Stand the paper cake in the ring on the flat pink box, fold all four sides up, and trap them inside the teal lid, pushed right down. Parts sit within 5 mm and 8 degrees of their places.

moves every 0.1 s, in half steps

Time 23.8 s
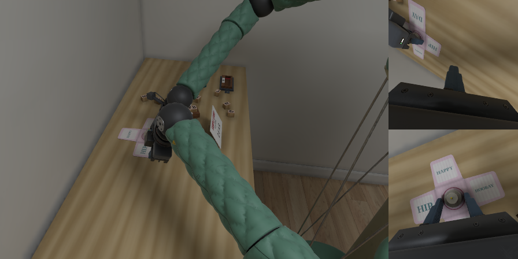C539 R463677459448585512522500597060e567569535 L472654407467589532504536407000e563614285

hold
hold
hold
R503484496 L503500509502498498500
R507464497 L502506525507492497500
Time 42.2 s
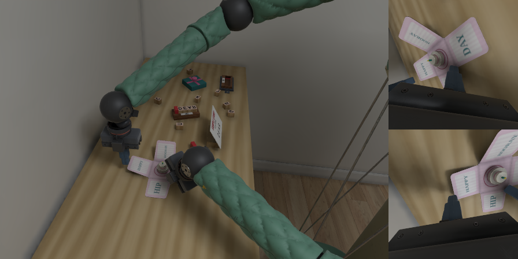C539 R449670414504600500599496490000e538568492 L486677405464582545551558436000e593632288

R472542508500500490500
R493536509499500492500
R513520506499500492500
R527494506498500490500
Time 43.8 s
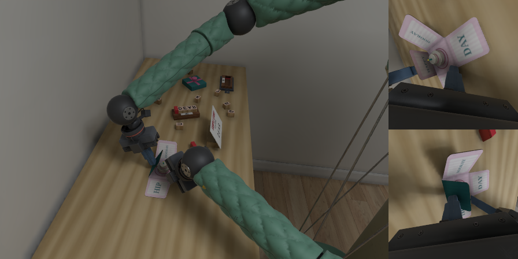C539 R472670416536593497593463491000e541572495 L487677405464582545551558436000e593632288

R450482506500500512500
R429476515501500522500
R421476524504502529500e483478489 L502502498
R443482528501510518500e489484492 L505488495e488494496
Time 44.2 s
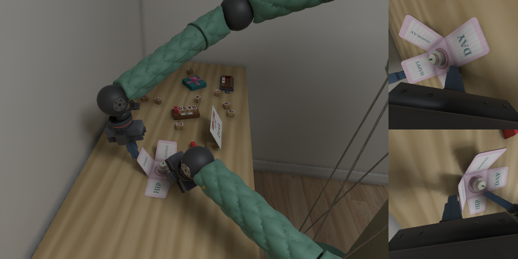C539 R456666419521598498597479489000e539568494 L487677405464582545551558436000e593632288

R473488528498520502500 L508470487498502500500e486490486
R496486528495524493500 L508456477494508499500e473482476
R506480523495524491500 L503458466486514496500
R513476518495524491500 L489474464483522495500
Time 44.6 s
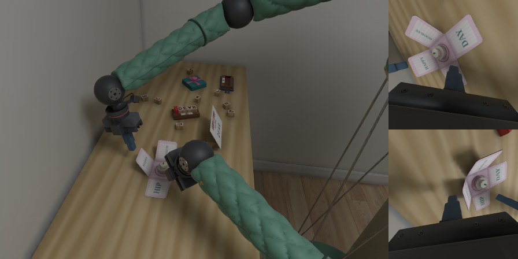C539 R455663425525596490593473473000e540568498 L487670399469585542547552429000e589628281

R520474515495524491500 L478490470481526495500
R526476516494526489500 L472498473477528492500
R528478513494524489500 L471500475477528492500
R532486515495524491500 L470500473477528492500
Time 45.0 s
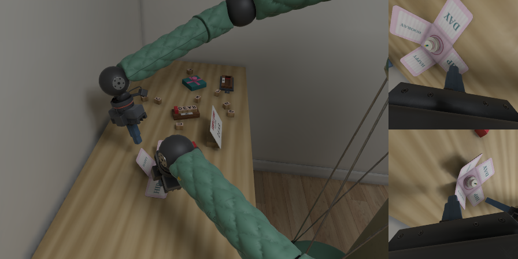C539 R459659428529594482585466460000e544568505 L481670394480592534534539415000e575620279

R534492515495524491500 L472498471477528492500
R532502513494524489500 L472496471479528493500
R531510509493524491500e515518506 L472498471479528495500
R526518500495524491500 L474502472477526494500
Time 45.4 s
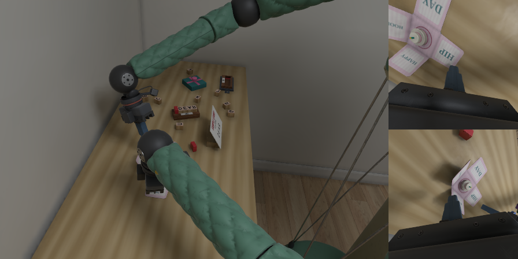C539 R466660431532591472572458445000e550571512 L474670387491598519514520403000e563612280

R521522493496524489500 L479506477477526492500
R518528487496524489500 L487516482479528493500
R514526486495522491500 L492522485479526495500
R512520486497518495500 L497522491483520495500
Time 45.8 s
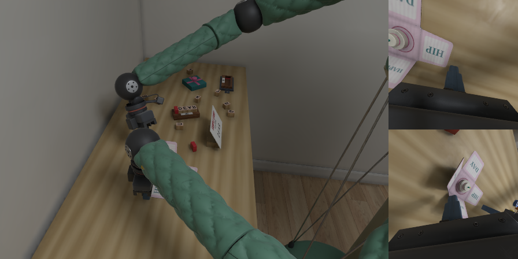C539 R470667428533587463558451435000e553576512 L470675383499600504495504400000e554607284

R507512491498512498500 L501516496488514496500
R505502497
L504500499498502500500
R502498498500500500500
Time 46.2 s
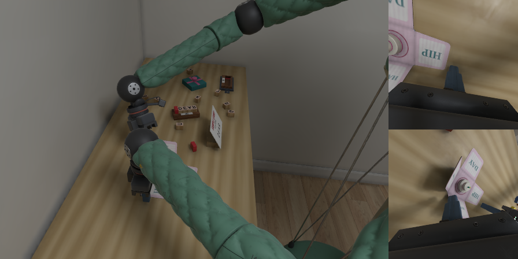C539 R470668427532587462555450433000e555578513 L471676383500600500490500401000e552606286

R502498498
hold
hold
hold
L502498500
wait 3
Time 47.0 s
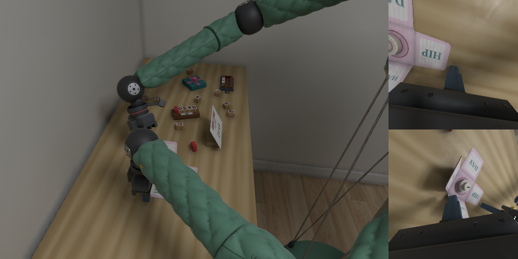C539 R470668427532587462555450433000e555578512 L471676383500600500490500400000e552606287

R509508493500502500500 L501502504500502500500
R516522486 L501506506500506500500
R521530481500504500500 L501506504
R521530481500506500500 L500504502
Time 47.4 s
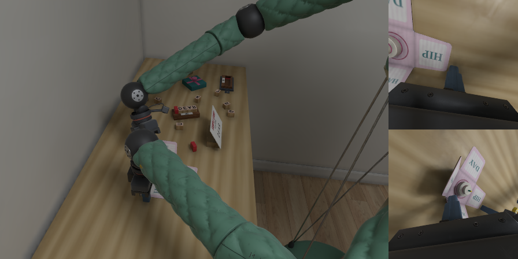C539 R473673424531587461553450432000e556581511 L470678384500600500487500401000e552606288

R519526485e495516477 L502504500
R512520490 L502504500
R505514495 L502504498
R503512496 L502504500e490494511
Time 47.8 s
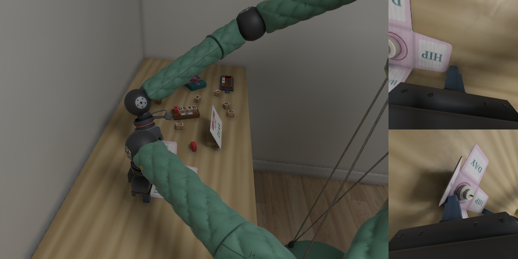C539 R475678422531586460553450431000e556583510 L470679384500600500487500401000e552607288

L502504500500502500500e490496511
R502506498 Le494500513
L502504500500500500500
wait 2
R502506498 L503502507
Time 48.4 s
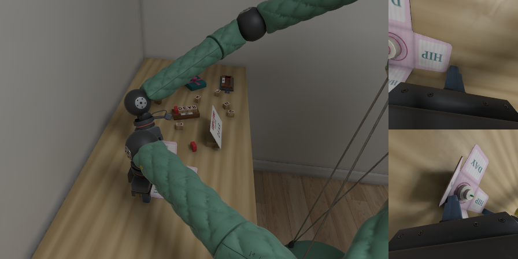C539 R475678422531586460553450432000e556583510 L470679384500600500487500401000e551606288

R502508498 L502502510
L504500513
L504498513
L503496509
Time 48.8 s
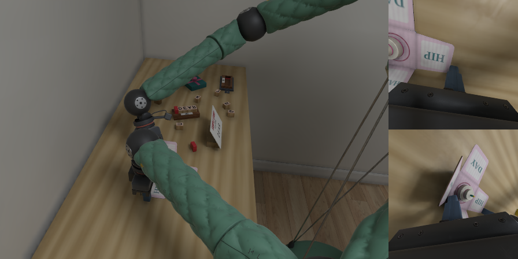C539 R475678422531586460553449432000e556583509 L471679385500600499487499401000e551606289

L501494506
L503484507
L503474509
L502466512
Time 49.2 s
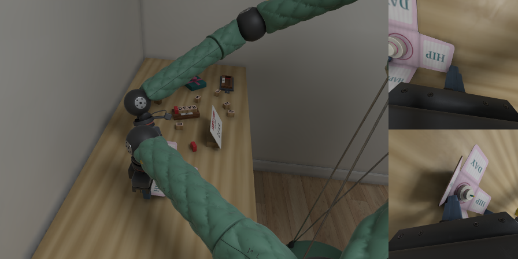C539 R475678422532586460552449432000e556583510 L471676386500600499487499401000e551606289

L504462515
L505460521
L504462525
L504468527
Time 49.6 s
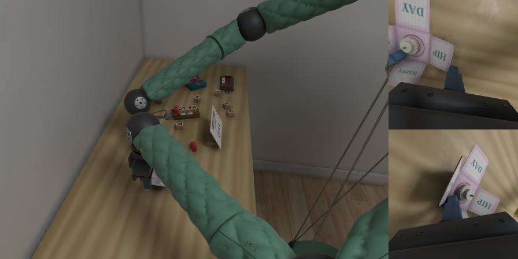C539 R475678422531586460552449432000e556583510 L471668389500600499487499401000e549604290

L505480521504500501500
L503500496516500499500
L503524470529500496500
L504542460535500495500
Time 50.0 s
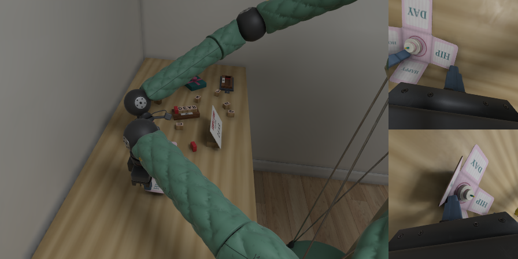C539 R475678422531586460552449432000e556583509 L471670387502599513487513402000e552606286

L503546466535500497500
L506540487535500497500e535520481
L509524507533500497500
L510500524523500497500
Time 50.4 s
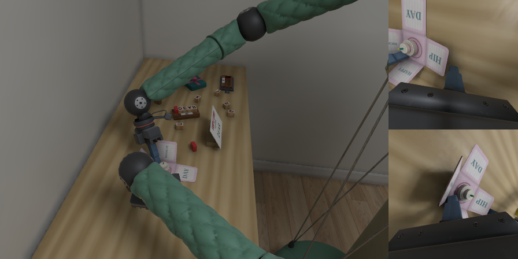C539 R475678422531586460553449432000e556583510 L472677385505594535487535407000e561611279

L511476534512500498500
L514462543510500500500
L517458549510500500500
L515464549508500499500
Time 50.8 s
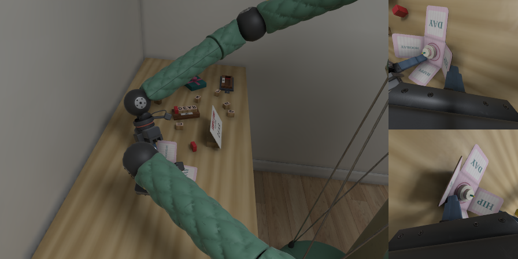C539 R475678422531586460553450432000e556583509 L475670395505590544488544411000e562612281

L512474551509500497500
L512488552510500498500
L510502550508500499500
L509512544
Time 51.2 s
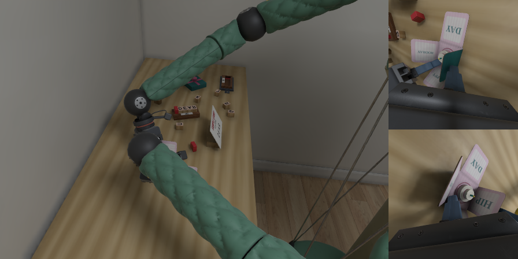C539 R475678422531586460553449432000e556583509 L477669406507587549489549414000e562615287

L509512536502500500500
L505508517
L502500500
L500490474498500502500
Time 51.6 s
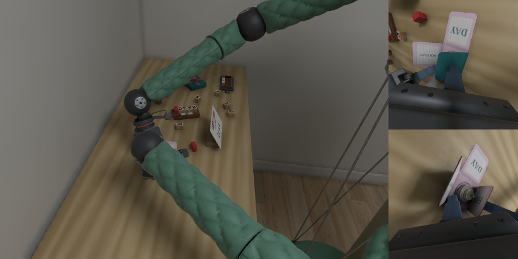C539 R475678422531586460553449432000e556583509 L478670409506587549488550414000e562616291

L498482445494500501500
L500478423488500500500
L505478414486498502500e494474446
L517486432486486498500
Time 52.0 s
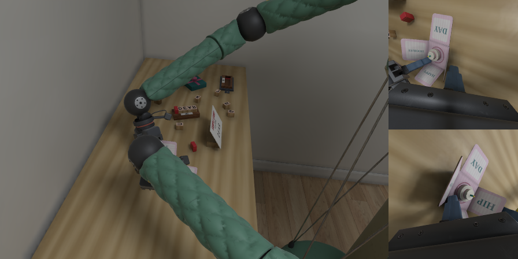C539 R475678422531586460553449432000e556583510 L478666394505590542489543410000e563612279

L530494460489472494500
L537498482491466493500
L539500496491464493500
L543500509491464495500
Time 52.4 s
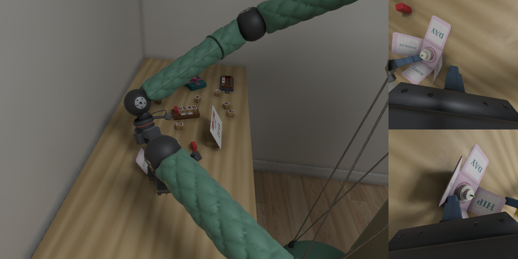C539 R475678422531586460553450432000e556583510 L486666389499594535516535408000e569614274

L544502515493466495500
L544502519493466493500
L544502519491466493500
L541502521491464495500
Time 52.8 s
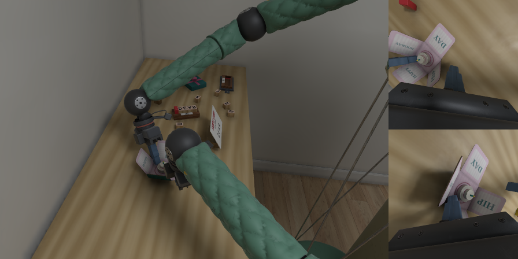C539 R475678422531586460553450432000e556583509 L495667393495596529541528413000e575619277

L541504523491464493500
L536502526491466493500
L534502528491466495500
L532502529491466495500
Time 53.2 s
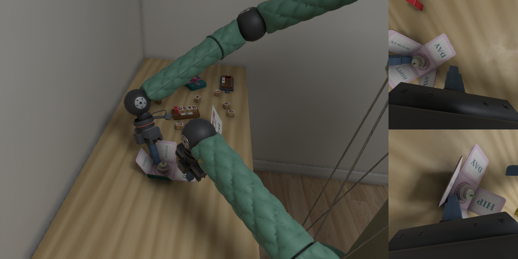C539 R475678422531586460553449432000e556583509 L503668399494598521564520426000e580625285

L530502531493464493500e506520550
L527502535493464493500
L522502538491466495500
L522502540491466495500
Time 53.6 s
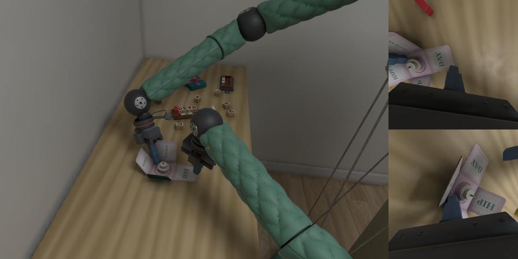C539 R475678422531586460553449432000e556583509 L508669407494599513583512445000e583630295

L520502540491466495500
L518504537491466493500
L519506535493466493500
L516516527493464495500
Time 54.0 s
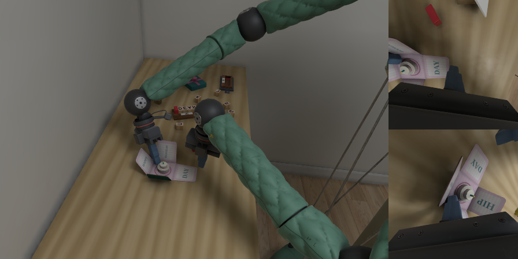C539 R475678422531586460553449432000e556583509 L512671415497600505595504469000e587634309

L510524516491466495500e509508548
L505524505493474495500e503504535
L504520499494480497500e502504525
L503512496
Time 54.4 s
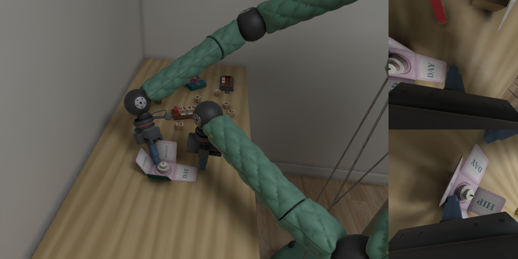C539 R475678422531586460553449432000e556583509 L513676417500600500599500487000e589636317

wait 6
L500498498
hold
hold
hold
L498506498
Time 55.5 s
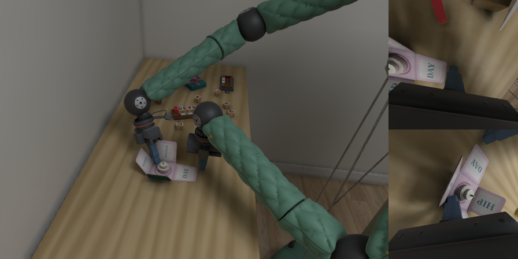C539 R475678422531586460553449432000e556583509 L513676417500600500599500487000e590636317

L496514499502498500500
L498514500
L500508498
L494502497
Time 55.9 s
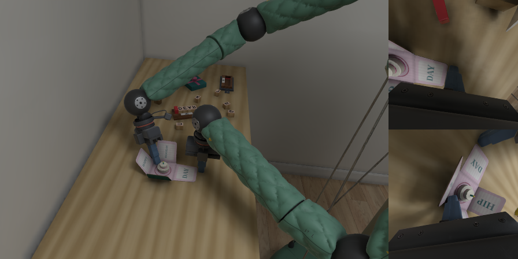C539 R475678422531586460553449432000e556583509 L513679417500600500599500487000e590636317

L490502498
L488500500500500500500
hold
L494496499
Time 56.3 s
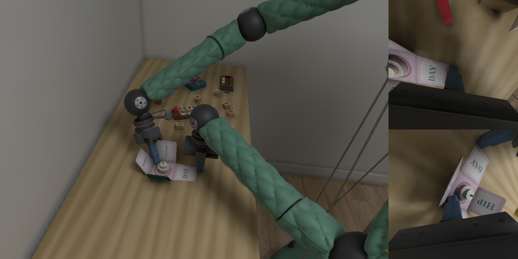C539 R475678422531586460553450432000e556583509 L511679417501600500599499487000e589636318

L494494497
L494486497
L494476497
L492466499
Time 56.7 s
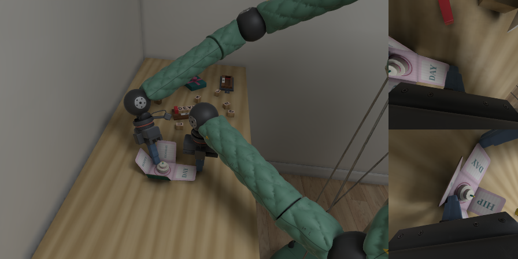C539 R474678422531586460553450432000e556583509 L511677417501600500599499487000e589636318

L488460500
L482460501e470486508
L478460501
L476468500
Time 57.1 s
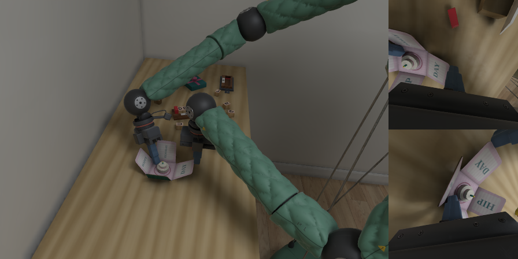C539 R474678422531586460553450432000e556583509 L508668417501600500599499487000e585634319

L482480499501500504500
L505500495501500516500
L530524490504500527500
L539540486505500533500
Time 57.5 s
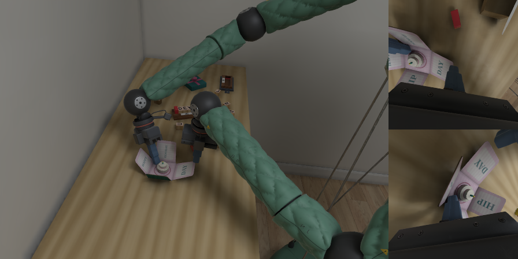C539 R474678422531586460553450432000e556583509 L508669417490600501599510488000e588635316

L532546487505500535500e548514449
L510538489505500535500e531506458
L491524493505500531500
L476498498503500519500
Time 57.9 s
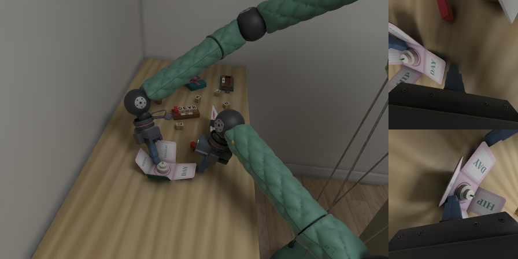C539 R474678422531587460553450432000e556583509 L511677415466594505593535488000e597637306

L468478497
L462462498500500502500
L450456496e452484511
L446466498500500500500
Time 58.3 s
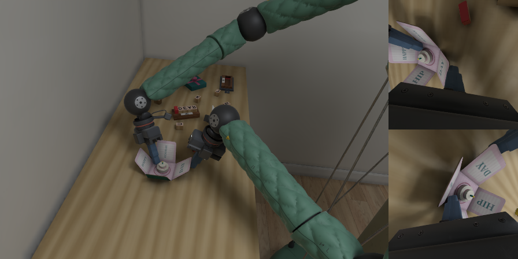C539 R474678422530587460553450432000e556583509 L504671415463593505592538488000e591635307

L448474498
L451488501
L451500502e462486520
L457508503e465488517
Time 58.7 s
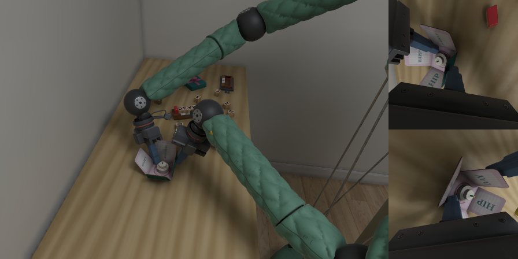C539 R474678422531586460553450432000e556583509 L491668416463593505592537488000e584633310

L465512501
L482506499
L501498496
L530490492
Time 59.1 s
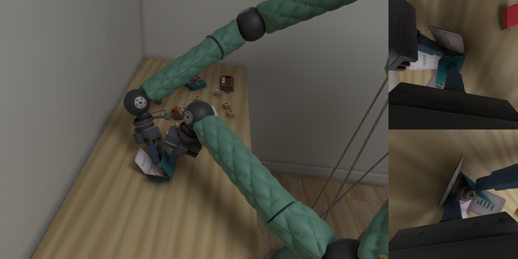C539 R474678422531586460553450432000e556583509 L487670416463593505592537488000e582632312

L552484488
L574482481e533510473
R507506497 L583478476e536508465
R506494501 L570472481e530506474
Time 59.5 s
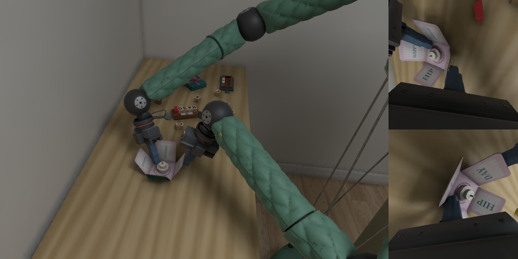C539 R474678422531586460553450432000e556583509 L501666412463593505592538488000e590635305

R501478504 L548468489e516504490
R490456515 L531472497e502502498
R482438526 L521482497
R479432529 L510490498
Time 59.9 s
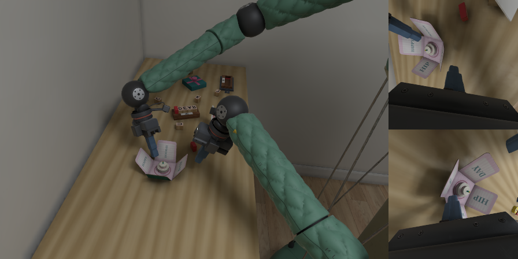C539 R472670426531586460553450431000e556579513 L508661411463593505592538488000e593636302

R482438526
R487454516
R493470509
R497484504
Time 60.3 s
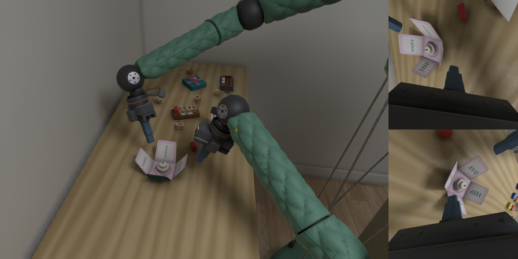C539 R469660430531586460553450432000e555575517 L509661411463593505592537488000e593636302

hold
R502498498
hold
hold
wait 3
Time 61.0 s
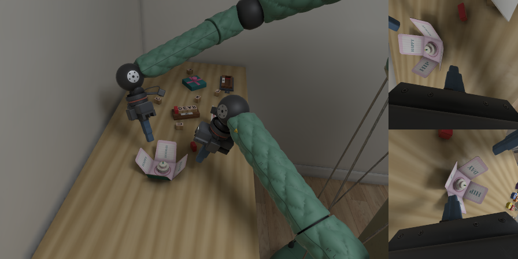C539 R469660431531586460553450431000e555575517 L509661411463593505592537488000e593636302

R503498496e490498486
hold
hold
hold
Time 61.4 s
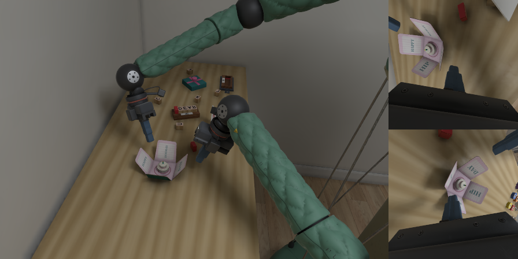C539 R469660430531586460553450431000e555574517 L509661411463593505592537488000e593636302

R511496520503492505540 L496496497502496498538
R522496544505482507540 L490494498505492497500
R528496565507474509540 L486492500509488495500
R530496578511468510540 L482492501511484494500
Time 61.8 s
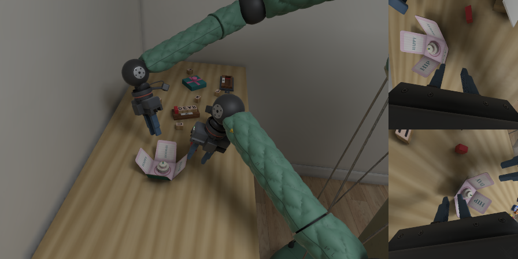C539 R473660442531590469565456438032e558572523 L506660411466594507594535497038e594636304

R532496580511466510525e508474530 L480492501509484493500
R532496580510464512500 L478492497509482493500
R532494580510466512500 L478492497511482494500
R532496578511466510500 L480492499511484494500
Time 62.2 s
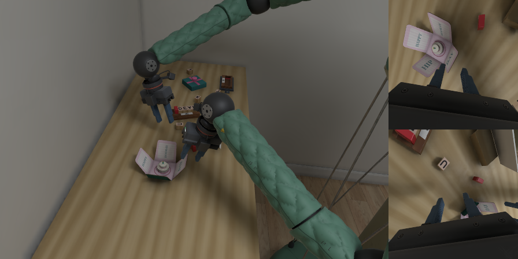C539 R480659460529594484583467455046e563565533 L501659411470595510595529512038e595637309

R532496582511466510500 L478490499511484494500e486498524
R530494582511466510500 L478490501511482494500
R529494584510466512500e524472538 L478490501509482495500
R530494580510466512500 L480492499509484495500
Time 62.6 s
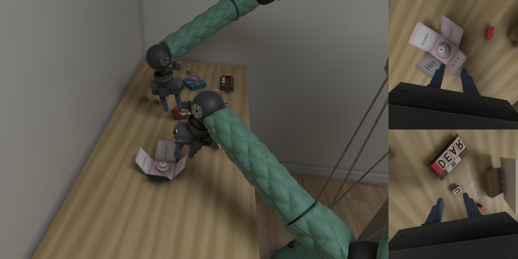C539 R486659476525597497593475474046e571559544 L496657412473595513594524525038e594637314

R532494582511466510500 L478492499511484494500
R532494580511466510500 L478494499511482494500
R528494577510466512500 L480496499511482494500
R530494580510466512500e539474536 L480498499511482494500e503502547
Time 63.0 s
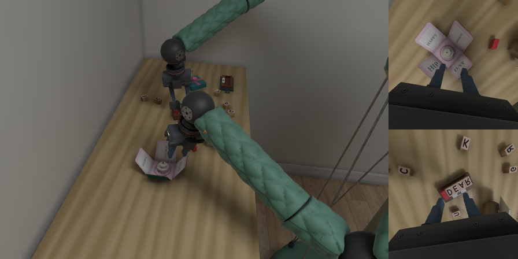C539 R493658496514598511599486501046e581554554 L491657412476595518590515540038e595638319

R530494582510466512500e539472534 L480500501509484493500e514504565
R528494581510466512500 L480504501509484493500e511504562
R530494580511466510500 L482506499511482494500e511502560
R530494580511466510500 L480506497511482494500e516502569
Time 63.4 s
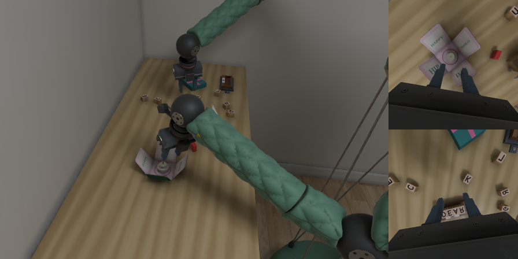C539 R499658515502598521596493526046e592547563 L486658412479595523585506553038e599640331

R526492577508466511500 L482506499509484495500e512498567
R528494577510466512500 L486510500507486495500e506496556
R528492577510466512500 L490506498507490497500e503496545
R529492575510466512500 L494502497504494499500e500496536
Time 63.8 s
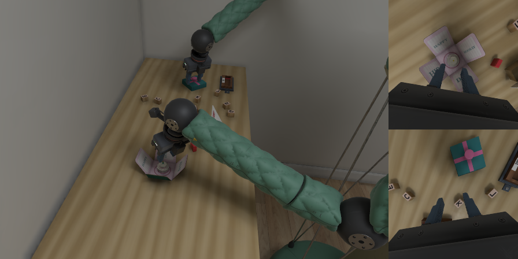C539 R505657533487596526587498550046e606541571 L483660413480594526580500560038e604640343

R528492577510466512500 L498500498
R526492577510466512500
R528492577510466512500
R528494569509468509500
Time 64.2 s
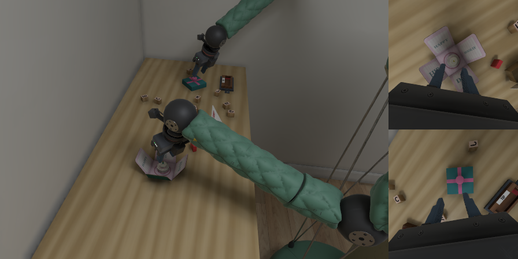C539 R511656550472592528571500571046e621535576 L483660413480594526579500561038e604640345

R522494556507476507500
R514494539505484507500
R508494515503492505500
hold
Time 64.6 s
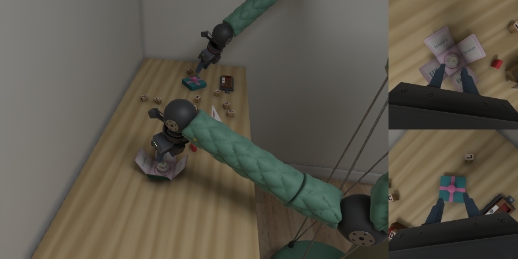C539 R514656557465590528563500578046e628532579 L483660413480594526579500561038e604640345

hold
hold
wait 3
L502496498
hold
